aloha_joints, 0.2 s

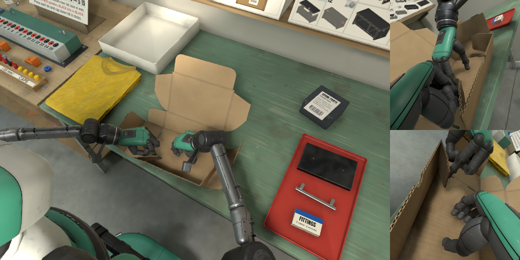R joints 51 31 -57 90 77 -66 -43, 475 -24 17, 1 0 -100, 8 100 0, 45, tips 15 16 124, 21 76 125, 4 76 125, -13 76 122, -27 78 110. L joints 33 62 -57 120 66 -22 -2, 419 66 45, 12 -40 -91, -62 69 -38, 0, tips 21 -44 80, 17 -48 125, 7 -43 74, -10 -40 66, -23 -38 59. Torso joints 259. Base. Camera 141 -317 838, 45 33 -83, 51 -86 -6
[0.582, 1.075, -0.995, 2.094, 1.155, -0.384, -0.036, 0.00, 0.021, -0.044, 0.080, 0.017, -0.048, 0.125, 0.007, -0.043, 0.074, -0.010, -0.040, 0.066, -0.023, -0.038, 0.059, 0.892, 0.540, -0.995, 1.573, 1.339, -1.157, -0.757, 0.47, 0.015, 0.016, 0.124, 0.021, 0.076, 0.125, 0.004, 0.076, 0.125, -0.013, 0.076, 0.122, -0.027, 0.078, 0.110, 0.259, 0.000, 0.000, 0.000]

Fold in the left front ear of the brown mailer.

[0.563, 1.065, -0.989, 2.099, 1.097, -0.375, 0.019, 0.00, 0.021, -0.044, 0.081, 0.017, -0.049, 0.125, 0.006, -0.044, 0.075, -0.010, -0.040, 0.066, -0.022, -0.038, 0.059, 0.878, 0.534, -0.999, 1.552, 1.340, -1.139, -0.779, 0.31, 0.014, 0.023, 0.124, 0.021, 0.080, 0.125, 0.004, 0.076, 0.125, -0.013, 0.076, 0.122, -0.027, 0.079, 0.110, 0.259, 0.000, 0.000, 0.001]
